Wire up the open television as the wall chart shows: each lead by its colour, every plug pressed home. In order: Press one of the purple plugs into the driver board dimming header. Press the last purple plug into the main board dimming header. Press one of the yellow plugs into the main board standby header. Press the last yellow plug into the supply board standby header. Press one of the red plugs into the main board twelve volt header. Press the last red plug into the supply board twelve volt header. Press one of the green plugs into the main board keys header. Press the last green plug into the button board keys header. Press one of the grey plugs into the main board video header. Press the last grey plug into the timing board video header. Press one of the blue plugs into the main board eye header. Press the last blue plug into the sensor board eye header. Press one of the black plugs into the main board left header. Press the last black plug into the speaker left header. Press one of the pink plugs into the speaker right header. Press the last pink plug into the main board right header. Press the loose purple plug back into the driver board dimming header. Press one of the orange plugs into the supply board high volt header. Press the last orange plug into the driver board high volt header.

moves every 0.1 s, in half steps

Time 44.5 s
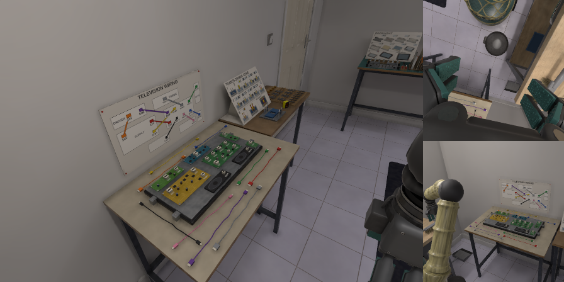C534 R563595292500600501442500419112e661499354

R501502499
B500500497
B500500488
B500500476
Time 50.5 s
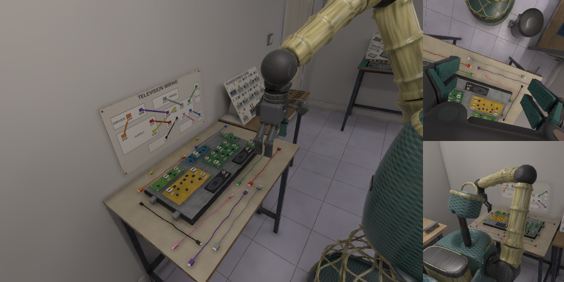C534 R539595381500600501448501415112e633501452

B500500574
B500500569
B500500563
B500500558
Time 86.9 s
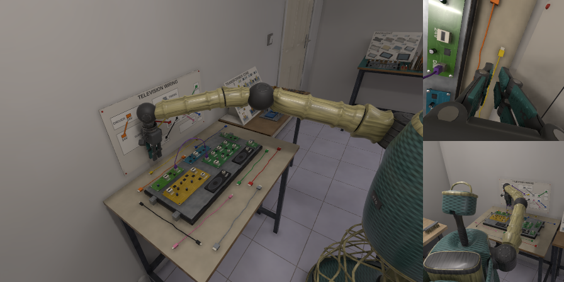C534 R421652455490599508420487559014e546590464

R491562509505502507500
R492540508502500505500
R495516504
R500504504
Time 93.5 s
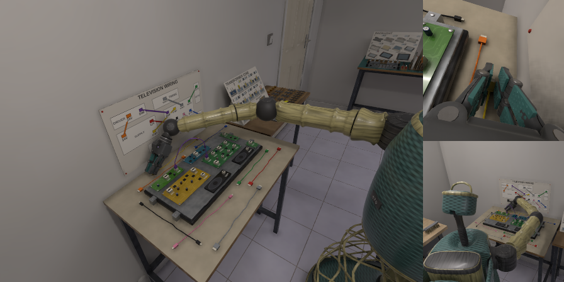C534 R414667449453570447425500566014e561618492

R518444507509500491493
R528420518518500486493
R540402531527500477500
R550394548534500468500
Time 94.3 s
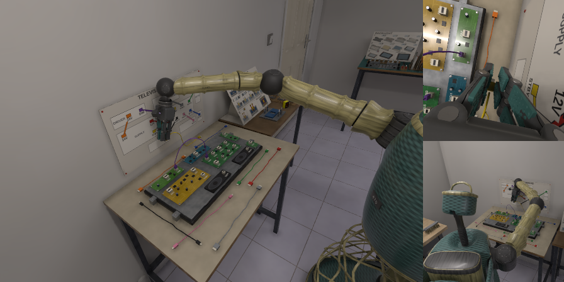C534 R435629470483597482425500566013e564582491

R578390597531500471500
R580388596524500476500
R578386599515498485500
R578386599
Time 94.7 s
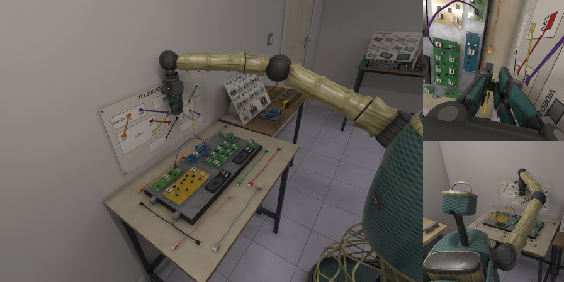C534 R452605491499600499425499566013e572568493

R577384586
R577386565
R572394534
R573406507
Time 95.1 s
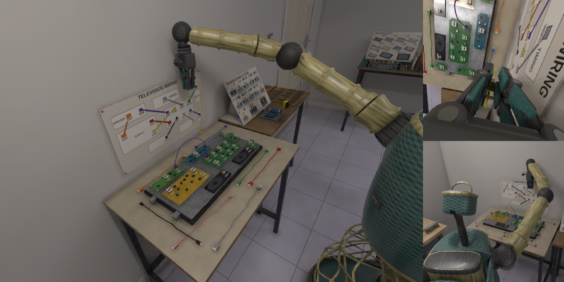C534 R468581505499600500425499566013e584558500

R575432476
R575456452e569466533
R575478432e573460527
R575490423e570468526
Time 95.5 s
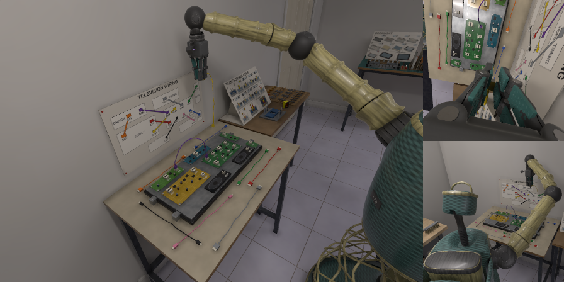C534 R485571497499600501425499566013e600549507

R575496421
R575498423
R577500422
R578498420
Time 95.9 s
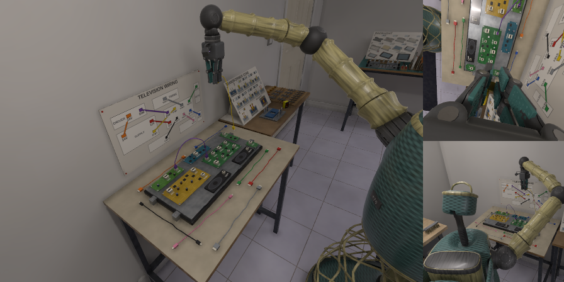C534 R501571480499600501425499566013e613547513

R576496420497502499500
R573498422497506499500
R567500429497516497500
R561498440498532496500
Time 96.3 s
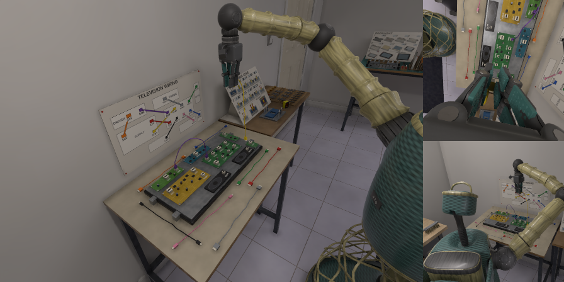C534 R516571466499600501427499569013e622545516

R551498456499552498500
R544498470499570498500
R541502489499580498500
R539510500500584500500
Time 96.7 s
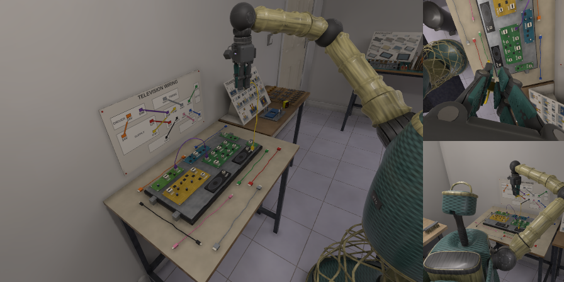C534 R528571458500600500471500596013e629541516

R539532505500578500500
R541558504500568500500e538518522
R538584501500552500500
R527598497499534498500
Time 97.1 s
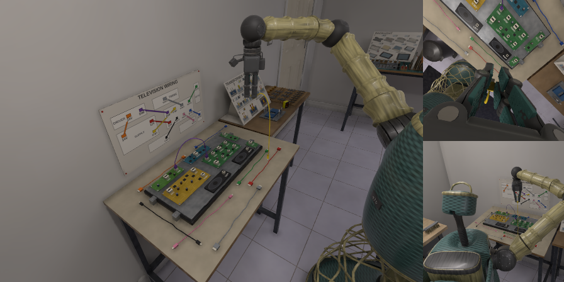C534 R536583459499600500521500598013e638544521

R501594493499518498500
R468580492
R422560502500504500500
R387550512501508502500
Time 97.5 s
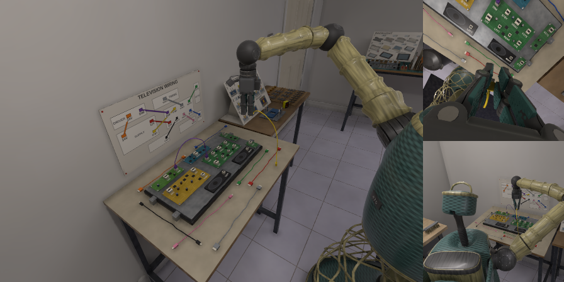C534 R529601458501600500530500595013e632546521

R368560523501518502500e405504468
R370578531501530502500e401516469
R390602533501534502500
R419618529502534504500
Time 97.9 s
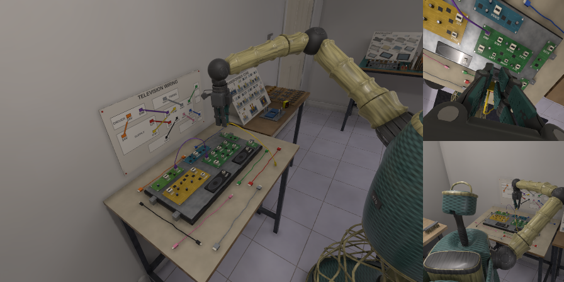C534 R502618464502600500548499588013e611549513

R456622519502526505500
R484616509502516504507
R499602503
R500584500
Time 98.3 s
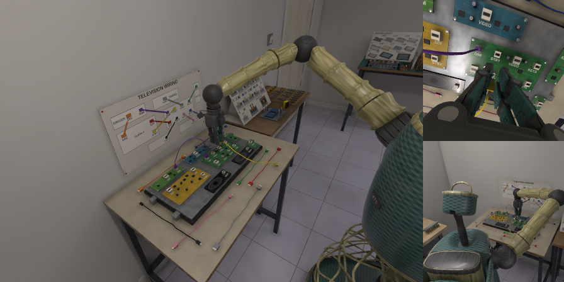C534 R496644467501600500560499580013e603556513

R502558499
R502536499
R503514501
hold
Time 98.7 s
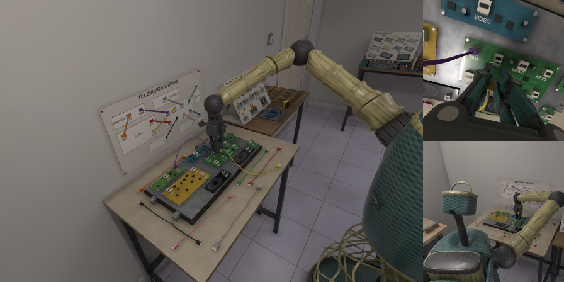C534 R496653467500600500560500580013e601560514

hold
hold
hold
R490510507
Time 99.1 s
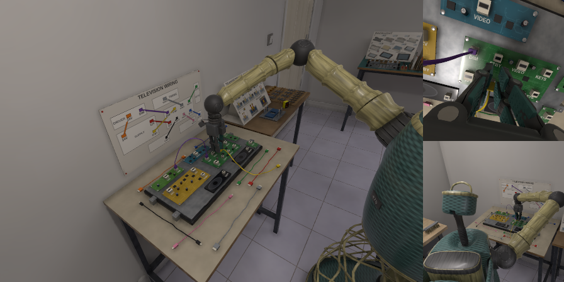C534 R496653468500600500560500580013e601560514

R481520513
R479524516
R479522516
R485516511
